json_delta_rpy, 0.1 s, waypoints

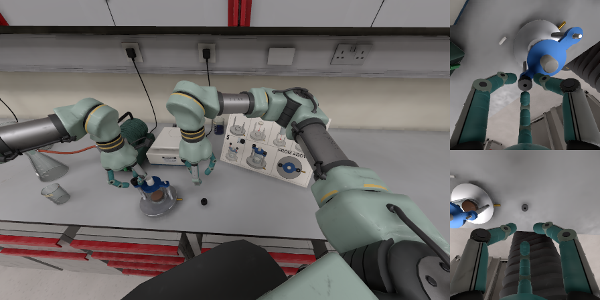R 430 -91 179, 0 0 -100, -81 -59 0, 34, tips 0 -25 147, 22 12 147, -22 12 147. L 534 118 138, 0 1 -100, -64 -77 -1, 34, tips 0 25 146, 21 -12 146, -22 -12 146. Base. Head -24 40. Camera 105 -35 552, 70 -31 -65, -41 -91 0

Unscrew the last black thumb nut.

{"right": {"position": {"x": -0.1, "y": 0.2, "z": -0.1}, "rotation": {"roll": -0.3, "pitch": 0.5, "yaw": 0.7}, "index": {"index_x": -1.0, "index_y": -0.9, "index_z": -0.9}, "middle": {"middle_x": 0.2, "middle_y": -0.3, "middle_z": -0.4}}, "left": {"position": {"x": -0.3, "y": 0.0, "z": -3.2}, "rotation": {"roll": -0.1, "pitch": 0.0, "yaw": -52.8}, "grip": 0.18, "thumb": {"thumb_x": 0.0, "thumb_y": -4.2, "thumb_z": 0.5}, "index": {"index_x": -3.4, "index_y": 2.5, "index_z": 0.5}, "middle": {"middle_x": 3.0, "middle_y": 2.0, "middle_z": 0.0}}, "base": {"forward": 0.4, "left": 0.3, "turn_left": 0.0}, "head": {"pan": 0.3, "tilt": 0.0}}
